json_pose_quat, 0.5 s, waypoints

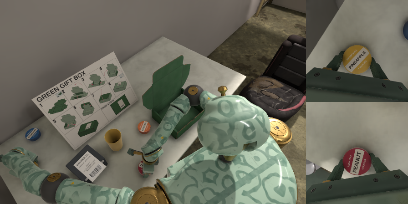R 270 160 926, 7 16 -98, 89 -46 -1, 72. L 548 669 918, 25 21 -94, 65 -76 0, 72. Base. Camera -21 263 1835, 55 -29 -79, -48 -88 -1
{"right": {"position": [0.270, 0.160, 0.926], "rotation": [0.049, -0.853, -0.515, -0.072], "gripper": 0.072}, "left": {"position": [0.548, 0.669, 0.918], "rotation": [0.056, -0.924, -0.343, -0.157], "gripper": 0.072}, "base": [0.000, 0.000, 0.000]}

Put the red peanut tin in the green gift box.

{"right": {"position": [0.340, 0.023, 1.005], "rotation": [0.065, -0.875, -0.474, -0.075], "gripper": 0.062}, "left": {"rotation": [0.056, -0.924, -0.343, -0.158], "gripper": 0.062}}
